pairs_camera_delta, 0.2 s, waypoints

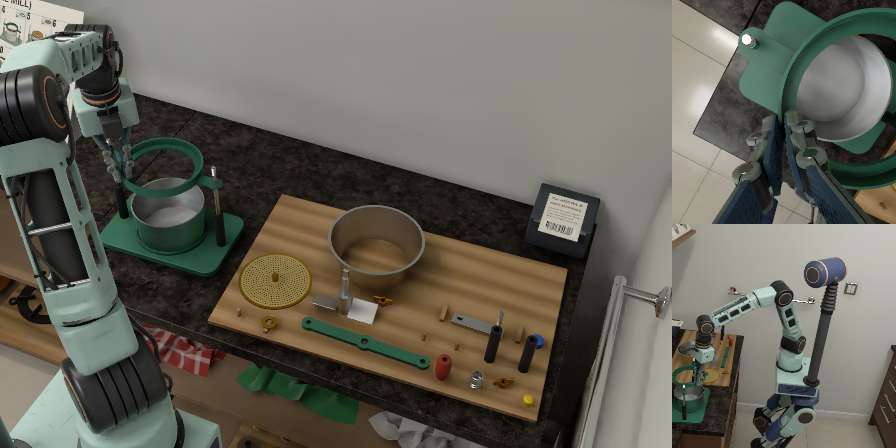R -389 -99 1488, -3 63 77, 92 -29 27, 5. Base. Camera 2013, 2 -71 -71

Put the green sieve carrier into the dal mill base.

position x=+0 y=+4 z=+4 rotation rx=+0.5 ry=+0.1 rz=+0.0 grip=-5 | base forward=+0 left=+0 turn_left=+0.0
